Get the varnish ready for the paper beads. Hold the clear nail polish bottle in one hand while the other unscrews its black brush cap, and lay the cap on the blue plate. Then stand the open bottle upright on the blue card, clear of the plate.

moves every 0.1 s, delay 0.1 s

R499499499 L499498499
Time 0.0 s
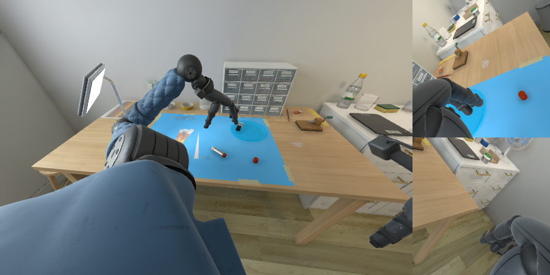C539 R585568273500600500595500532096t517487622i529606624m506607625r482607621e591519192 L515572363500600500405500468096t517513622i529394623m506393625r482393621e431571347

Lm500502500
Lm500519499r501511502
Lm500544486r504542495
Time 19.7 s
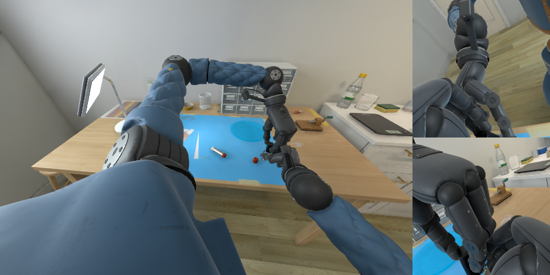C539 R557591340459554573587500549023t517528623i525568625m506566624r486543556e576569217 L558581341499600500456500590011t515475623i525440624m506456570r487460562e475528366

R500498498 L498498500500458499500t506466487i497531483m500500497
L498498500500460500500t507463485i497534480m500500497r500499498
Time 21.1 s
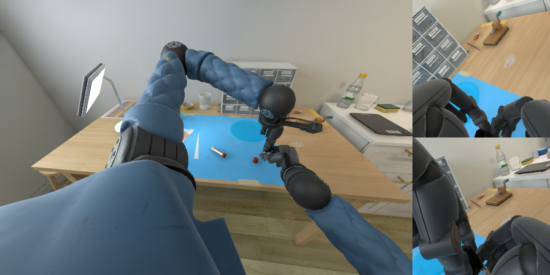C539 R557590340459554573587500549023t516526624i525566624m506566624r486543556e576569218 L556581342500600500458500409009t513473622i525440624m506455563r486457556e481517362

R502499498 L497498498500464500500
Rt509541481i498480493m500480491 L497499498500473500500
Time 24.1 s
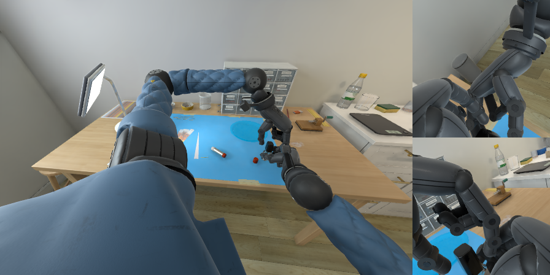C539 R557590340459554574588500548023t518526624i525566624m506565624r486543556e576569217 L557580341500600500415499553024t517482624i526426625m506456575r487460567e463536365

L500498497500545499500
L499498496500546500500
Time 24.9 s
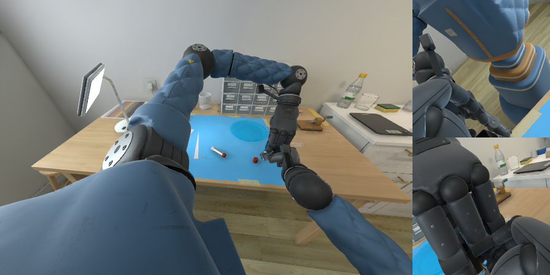C539 R557590340460554574588500548023t518526624i525566624m506565624r486543556e576569217 L557580340500600500537500593024t517482624i526426625m506456575r487460567e496520361

L498499498500546500500
L498498498501542500500
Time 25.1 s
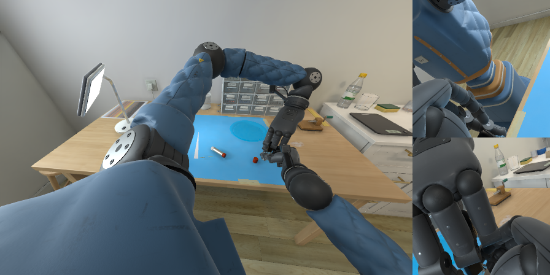C539 R557590340460554574588500548023t518526624i525566624m506565624r486543556e576569217 L557580340500600500567500575024t517482624i526426625m506456575r487460567e503519359

L498498498501536499500e517500493
L498498498500527500500
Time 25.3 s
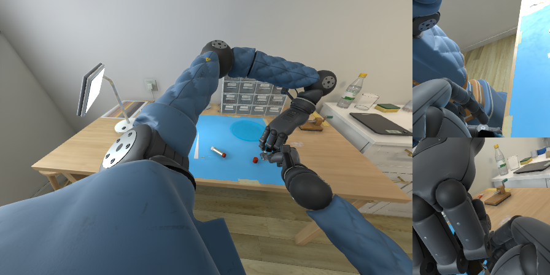C539 R557590340459554574588500548023t518526624i525566624m506565624r486543556e576569217 L556580340500600500587500549024t517481624i526426625m506456575r487460567e507517357

L498499499500519500500t499500500
L499499499500511500500
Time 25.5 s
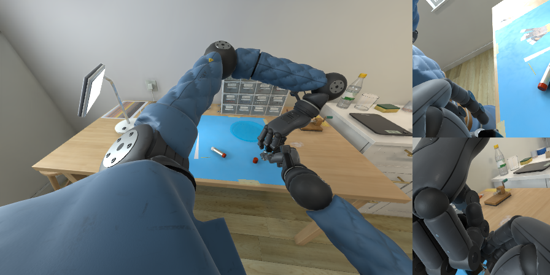C539 R558591340460554574588500548023t518526624i525566624m506565624r486543556e576569217 L556581340500600500596500529024t517481624i526426625m506456575r487460567e509518356

Lt499501500
Rt505541481
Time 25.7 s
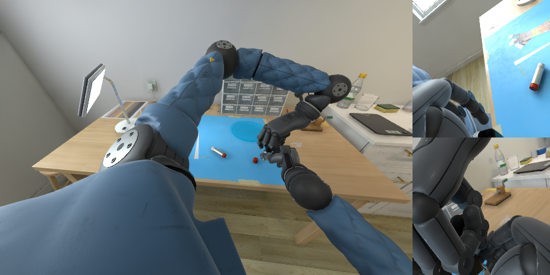C539 R557591340459554574588500548023t518526624i525566624m506565624r486543556e576569217 L556581340500600500598500520024t517481624i526426625m506456575r487460567e510518356

hold
Lt500499500i500501500
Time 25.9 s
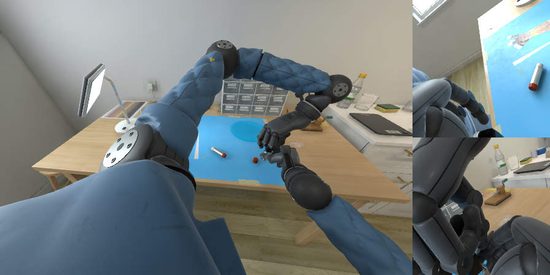C539 R557591340459554574588500548023t518526624i525566624m506565624r486543556e576569217 L556581340500600500598500519024t517481624i526426625m506456575r487460567e510518356

Lt500495500i500504500
L499500499
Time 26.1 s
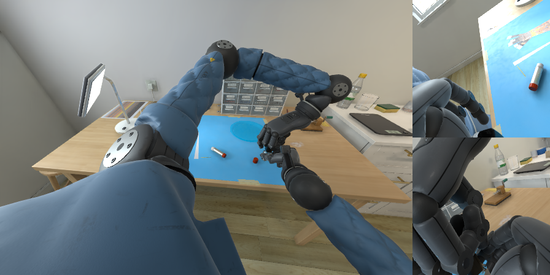C539 R557591340459554574588500548023t517526624i525566624m506565624r486543556e576569217 L556581340500600500598500519024t517481624i526426625m506456575r487460567e510518356

Lt500495500i500504500
Lt500496500i500504500
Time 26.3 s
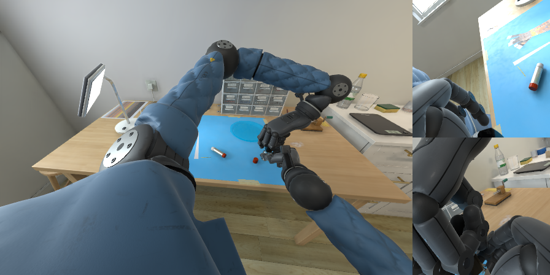C539 R557591340459554574588500548023t517526624i525566624m506565624r486543556e576569217 L556581340500600500598500520019t517478624i526429625m506456575r487460567e510518356

Lt500496500i500504500
Lt500496500i500504500
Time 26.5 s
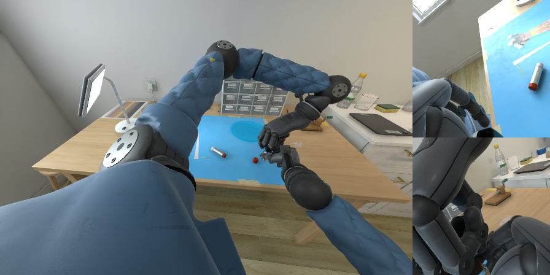C539 R557591340459554574588500548023t517526624i525566624m506565624r486543556e576569217 L556581340500600500598500520016t517476624i526431625m506456575r487460567e510518356

Lt500496500i500504500
Lt500496500i500504500
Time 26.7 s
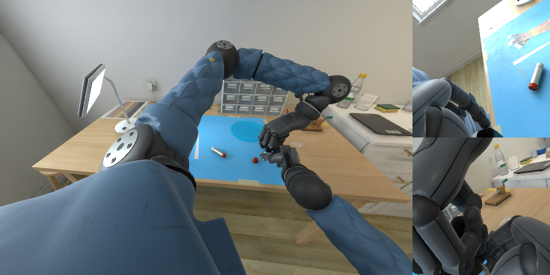C539 R557591340459554574588500548023t517526624i525566624m506565624r486543556e576569217 L556581340500600500598500520012t517473624i525433625m506456575r487460567e510518356

Lt500498500i500504500
Lt500501500i500504500
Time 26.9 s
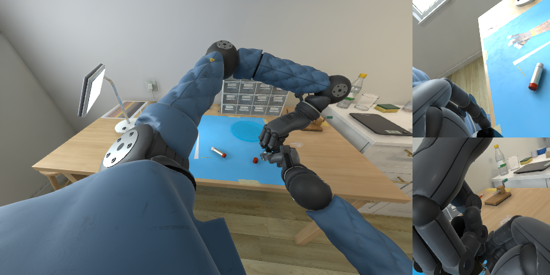C539 R557591340459554574588500548023t517526624i525566624m506565624r486543556e576569217 L556581340500600500598500520010t517472624i525435625m506456575r487460567e510518356

L499498498500493500500i500504500
L500498498500484500500i500504500
